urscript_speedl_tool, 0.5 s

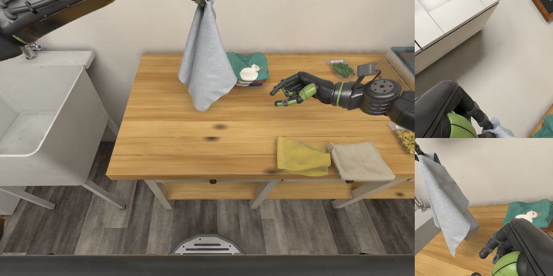R 198 397 401, -85 52 -10, -16 -8 98, 12, tips 15 28 124, 15 66 125, 6 44 74, -10 40 66, -21 39 60. L -7 200 542, 27 82 50, -38 57 -73, 0, tips 14 -33 124, 18 -46 124, 7 -45 63, -10 -43 56, -22 -42 51. Base. Head 0 56. Camera 1427, 0 83 55, 100 0 0

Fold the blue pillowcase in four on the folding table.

speedl(in_tool([0.016, 0.001, -0.004, -0.04, 0.21, 0.04]), a=5) # right
rq_move(224) # right
set_thumb([0.000, 0.000, 0.000]) # right
set_index([0.000, 0.000, 0.000]) # right
set_middle([0.000, 0.000, 0.000]) # right
set_ring([0.000, 0.000, 0.000]) # right
set_little([0.000, 0.000, 0.000]) # right
speedl(in_tool([0.014, 0.026, -0.044, -0.03, 0.29, 0.47]), a=5) # left
rq_move(255) # left
set_thumb([0.000, 0.000, 0.000]) # left
set_index([0.000, 0.000, 0.000]) # left
set_middle([0.000, 0.000, 0.000]) # left
set_ring([0.000, 0.000, 0.000]) # left
set_little([0.000, 0.000, 0.000]) # left
set_base([0.000, 0.000, 0.000])
set_head([0.00, 0.00])
